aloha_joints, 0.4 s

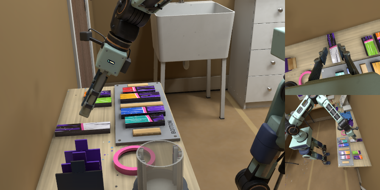R joints -38 68 -60 104 -74 -42 -71, 650 -56 81, 49 -5 -87, -10 -99 0, 43. Torso joints 430. Base. Camera 631 745 457, -15 -90 -41, -98 18 -4
[-0.665, 1.180, -1.050, 1.821, -1.296, -0.736, -1.242, 0.31, 0.430, 0.000, 0.000, 0.000]

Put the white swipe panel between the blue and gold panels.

[-0.640, 1.204, -1.035, 1.769, -1.296, -0.726, -1.221, 0.31, 0.430, 0.000, 0.000, 0.000]
